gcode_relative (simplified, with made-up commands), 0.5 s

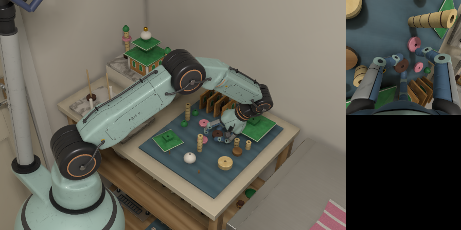R 500 -84 28, -27 47 -84, 21 88 42, 45, tips 0 -9 147, 32 19 147, -39 24 147. Base. Camera -419 -787 1180, 52 53 -67, 71 -70 0

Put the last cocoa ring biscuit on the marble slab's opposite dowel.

G91 G1 X-46.8 Y66.5 Z64.4 A0.0 B0.0 C0.0 S30.3
